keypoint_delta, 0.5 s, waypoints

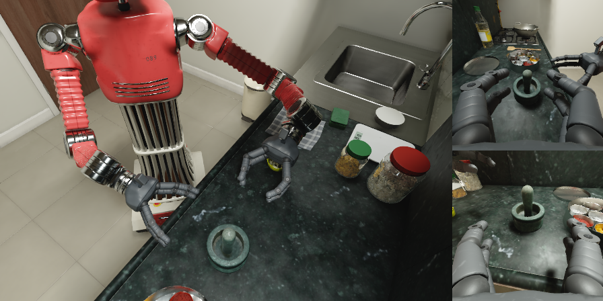R -106 621 309, 86 35 -38, -41 0 -91, 126, tips 18 -74 146, 18 74 147, -18 74 147, -18 -74 146. L 88 527 339, -56 31 -77, -81 0 59, 61, tips 18 39 147, 18 -39 147, -18 -39 147, -18 39 147. Camera 721, 2 76 65, 100 -3 0

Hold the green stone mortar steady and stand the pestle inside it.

done
